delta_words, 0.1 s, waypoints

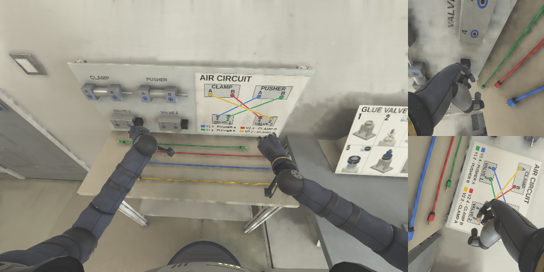R 282 515 390, 60 41 69, -73 -9 68, 17, tips 17 24 106, 17 70 108, 6 44 74, -10 40 66, -21 39 60. L -296 562 425, -62 78 9, 0 11 -99, 17, tips 17 -25 107, 17 -70 108, 6 -43 74, -10 -40 66, -21 -39 60. Base. Camera 651, 0 77 64, 100 0 0

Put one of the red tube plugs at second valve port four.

R right 3 down 29 near 1 tipnear 6 cw 25 tipleft 7 close 1t500500500i500500500m500500501r500501499l500500498 L left 3 down 20 tipnear 6 tipleft 10 open 1t499500500i500500500m500500500r500500501l501500500 B500500500
